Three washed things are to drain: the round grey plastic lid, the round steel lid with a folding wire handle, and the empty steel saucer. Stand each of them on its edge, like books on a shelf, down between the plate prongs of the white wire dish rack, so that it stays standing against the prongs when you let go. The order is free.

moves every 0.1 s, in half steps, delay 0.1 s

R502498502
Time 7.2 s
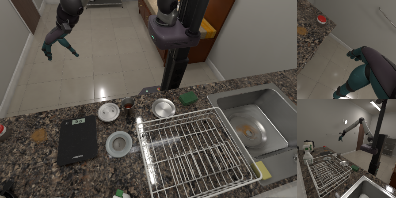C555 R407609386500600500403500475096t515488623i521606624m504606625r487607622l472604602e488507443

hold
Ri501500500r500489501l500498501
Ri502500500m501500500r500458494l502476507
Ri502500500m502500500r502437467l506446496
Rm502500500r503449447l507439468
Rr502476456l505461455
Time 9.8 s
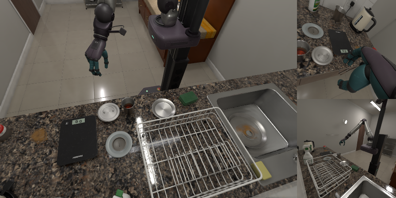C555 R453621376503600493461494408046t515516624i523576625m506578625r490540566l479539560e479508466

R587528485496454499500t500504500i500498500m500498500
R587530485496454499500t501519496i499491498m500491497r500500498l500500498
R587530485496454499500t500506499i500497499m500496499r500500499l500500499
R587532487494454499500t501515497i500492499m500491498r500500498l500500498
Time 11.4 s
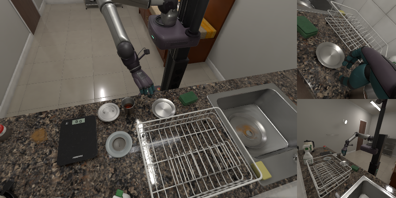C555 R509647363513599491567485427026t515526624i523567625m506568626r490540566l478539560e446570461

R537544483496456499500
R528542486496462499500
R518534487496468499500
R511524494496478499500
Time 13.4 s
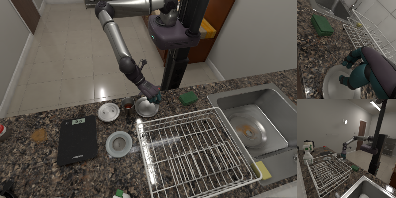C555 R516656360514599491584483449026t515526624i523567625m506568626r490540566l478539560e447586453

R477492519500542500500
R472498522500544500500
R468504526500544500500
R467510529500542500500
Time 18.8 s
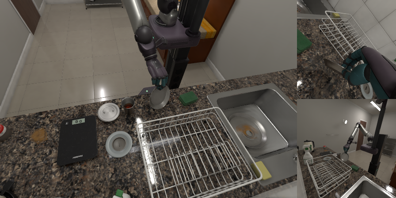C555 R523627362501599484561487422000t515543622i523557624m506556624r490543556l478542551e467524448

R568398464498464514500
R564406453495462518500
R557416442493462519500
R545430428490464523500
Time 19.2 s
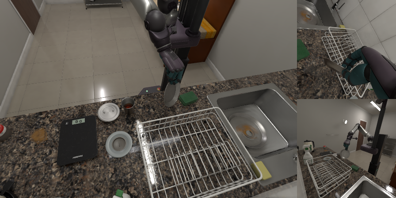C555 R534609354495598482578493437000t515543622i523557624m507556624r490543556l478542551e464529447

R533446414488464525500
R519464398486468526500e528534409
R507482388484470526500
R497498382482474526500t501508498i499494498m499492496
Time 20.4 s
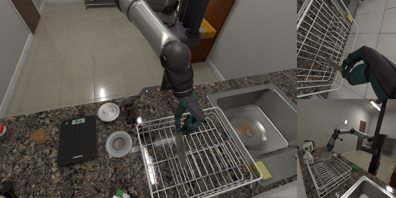C555 R533608293469579447595526483000t515542623i524556624m506555624r490543556l478542551e483552404

R497518441489482517500
R499510467494490511500
hold
hold
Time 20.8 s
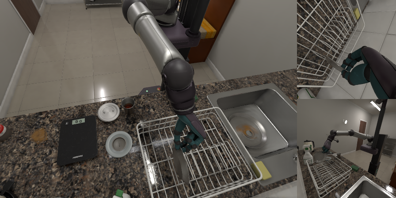C555 R532611283467573441594534491000t515542623i524556624m506555624r490543556l478542551e492559396

R501496504498500500500
hold
hold
hold
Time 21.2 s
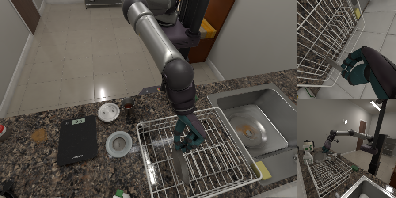C555 R532611283467573440593534491000t515542623i524555624m506555624r490543556l478542551e492559396

hold
hold
R502496502
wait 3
R500498502498498498500
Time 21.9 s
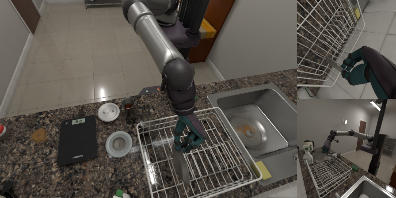C555 R532611282467573440593534491000t515542623i524555624m506555624r490543556l478542551e492559396

R498500500497498495500
R496502497497496493500
R499506496497496493500
R501514496497496493500
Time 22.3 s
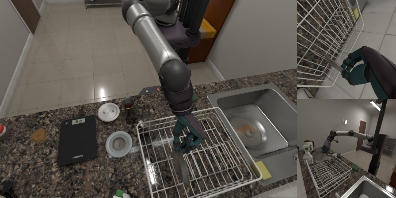C555 R531611282470573439595531492000t515542623i524555624m506555624r490543556l478542551e491560396

R504520499
R506524503
R507526505
R509526505
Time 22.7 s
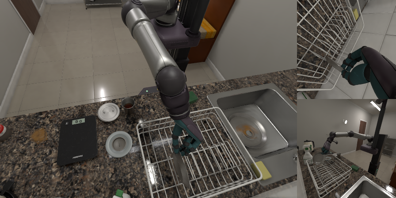C555 R532615281473573438595529493000t515542623i524555624m506555624r490543556l478542551e490563396

R511530506
R511536506
R509542505
R507546505
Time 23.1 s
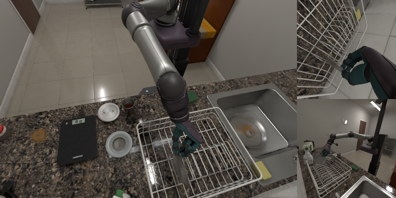C555 R533622281473573437595529493000t515542623i524555624m506555624r490543556l478542551e490566396

R507546505i498495498m500491495
R507542505
R505534505
R503524505e503522496
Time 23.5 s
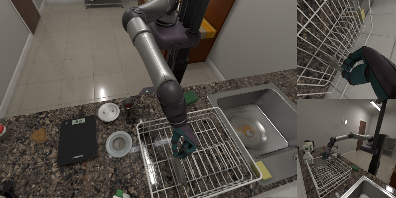C555 R534630282473573438595529493000t516542623i523556624m507555624r490543556l478542551e491569395

R503516505
R501508504
hold
R502498502
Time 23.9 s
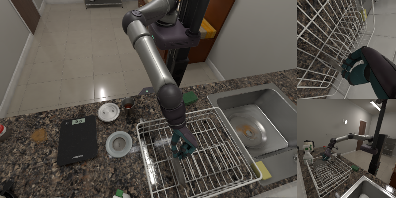C555 R534633282473573437595529493000t516542623i523556624m507555624r490543556l478542551e491572395

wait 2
Rt501507498i500496499m499494497
R501498504t500503499i500499500m500498499
Rt500499500i500501500m500501500
Rt500497500i500503500m500503500
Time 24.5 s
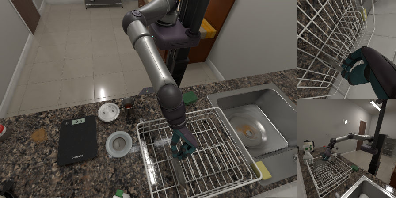C555 R535633282473573437595529493000t516541623i523556625m507555624r490543556l478542551e491572395

Rt500495500i500505500m500505500
Rt500489500i500509500m500510500r500498504l500500503
Rt500490501i500506501m500508501r500499504l500499503
Rt500492501i501504501m499505501r500498507l501498506
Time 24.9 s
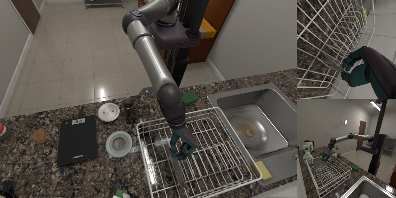C555 R534633282473573437595529493011t515536623i523562624m507561624r490542557l478542552e490572395

R501496504
R498484514i500501500r500500504l500500503
R490468523498502500500i500501500r500500502l500500502
R472452536496510497500r500500502
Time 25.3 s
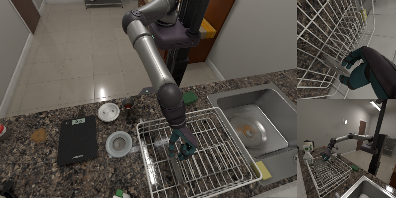C555 R534633282473573437595529493023t515528624i524566625m506566625r490541563l479540557e490571395

R453446543497520495500
R435454543495530493500r500500502l500500501
R424472533496536489500m500501500e455454544
R418490522496540487500e462472539
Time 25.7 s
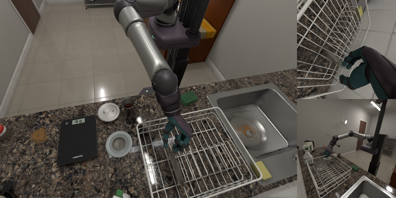C555 R527624289468572439595527482023t515528624i524566625m506566625r490541565l478540559e481562402

R413502515496540483500
R405506514499540482500
R399508515501540480500
R394514518501538478500
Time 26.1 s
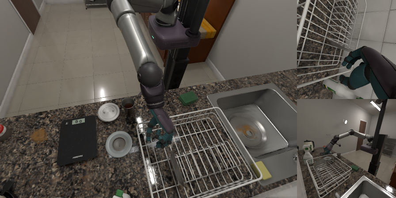C555 R510624292461575446589517459024t515528624i524566625m506567625r490541566l478540559e474557409

R394524520501538478500e463518533
R397544523499538482500
R410560523496538485500
R434562520495534491500
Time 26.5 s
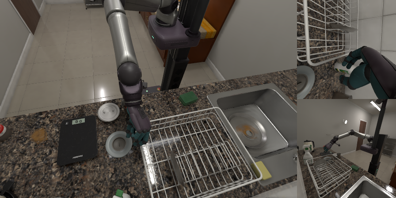C555 R491629295460581457578506438024t515528624i524566625m506567625r490541566l478540559e468559415

R457556518494528497500
R472550514494522501500e534464475
R476550513493520503500e534474473
R482550513494518501500e508514485
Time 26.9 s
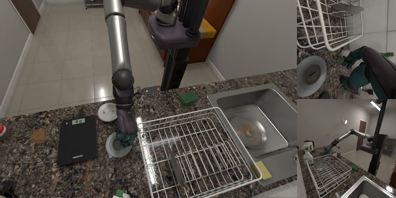C555 R481640298455581462566501425024t515528624i524566625m506567625r490541566l478540559e470554415

R488552514495518503500
R490550513493518503500e457594520
R488548510493518505500e458606522
R489550508491518507500e469606520
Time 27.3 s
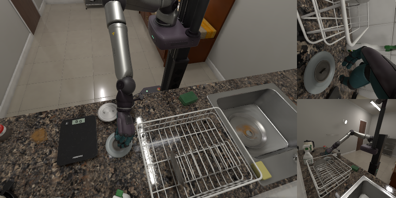C555 R477649300449579465557500418024t515528624i524566625m506567625r490541566l478540559e468561414

R491554509491518509500
R495544507493514507500
R499526506495508505500
R499506504498504502500
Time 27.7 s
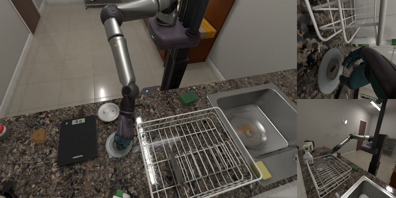C555 R475659302443575467548498412024t515528624i524566625m506567625r490541566l478540559e464578417

R501500504
hold
hold
Rt500498501i500504500
Rt499483502i501520500m500511501r500499505l501499501
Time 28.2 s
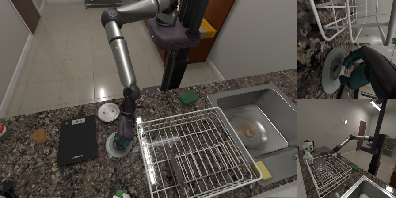C555 R475660302442575467546497411024t515528624i524566625m506567625r490541566l478540559e464581417

Rt499462498i500540495m500533498r498508527l501499516
Rt499447488i498553485m499548491r495542547l497520541
Rt500454481i496539485m498549483r494576537l492563539
Rt500471483i497525485r497579510l489584508
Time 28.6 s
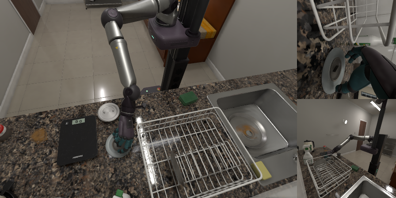C555 R475660302442575467546497411094t514492624i524605621m506597624r488549596l479539579e464580417

Rt501489490i499510493m499517490r502546494l493564484
Rt501496496r503518492l498528480
Rr502509495l500509491
R502508502t500501501i500499501m500499501r501504498l501502498
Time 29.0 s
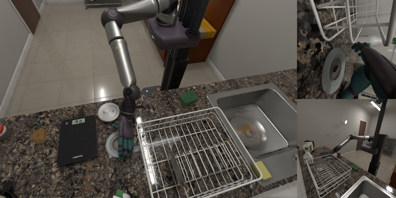C555 R475660302442575467546497411096t515464607i521630607m504630609r487624608l469622587e464580417

R502524502t500505504i500497502m500497502
R502536502t500502501i500498501m500499500r500499501
R502536502t500505503i500496502m500498501
R500526502t500499500i500500501m500499501
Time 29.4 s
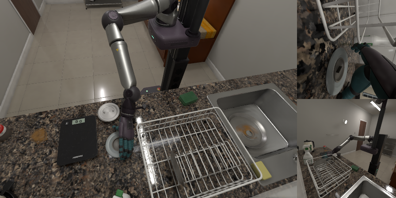C555 R475664302442575467546497411096t515467609i521627609m504628610r488628606l470624585e464583417

R502514502
hold
hold
Rt500502501i500497502r500498502l501498502
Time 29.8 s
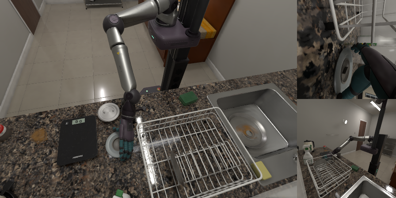C555 R475667302442575467546497411096t515466609i521628610m504627611r487628606l470624585e465586417

Rt500506504i500495503m500499501
Rt500506505i500488509m500490508r500490508l502491509
Rt500510508i500488509m500488509r500488509l501492508
Rt500509506i500488508m500488509r500488509l501492508
Rt500504503i500498500m499498501r500494504l500495505
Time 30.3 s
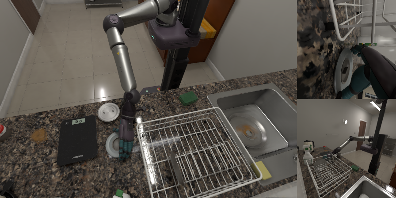C555 R475667302442575467546497411096t515472614i521618617m505620617r488620614l471616593e465586417

Rt500497497i500496501m499503497
Rt500501499i500495501m500502497
Rt500505501i500493503
Rt500507503i500496502
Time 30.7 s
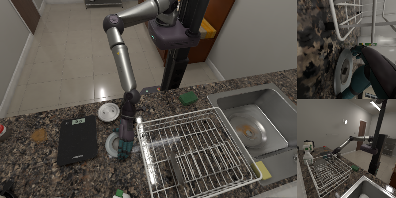C555 R475667302442575467546497411096t515472614i521615618m504618617r488614618l471611598e465587417

Rt500508504i500493503m500496502r500497502l500497502
Rt500506503i500489505m500495503r500496503l501496503
Ri500488505r500495503l501496503
Rt500506502i500487506m500496502l500497502
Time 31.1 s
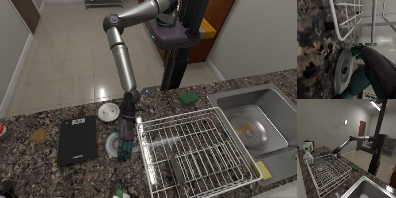C555 R475667302442575467546497411096t515478617i521616618m504615619r488612619l472609599e465587417

hold
hold
R500494502t499505502i499488505m500498501
R497488504500500500500
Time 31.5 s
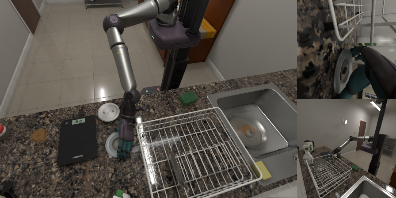C555 R475667302442575467546497411096t516479618i521616619m504613620r488608621l472606601e465586417

R493474503500500498500
R491456505501500496500
R489432504501500492500
R491410505502500488500
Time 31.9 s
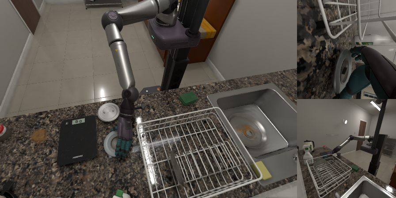C555 R474662302443576467546497411096t516478618i521616619m504612621r488608621l472606601e464583418

R495390503503500482500
R508378503504500476500
R524376502504500470500e519380509
R542380500503500464500e517408511
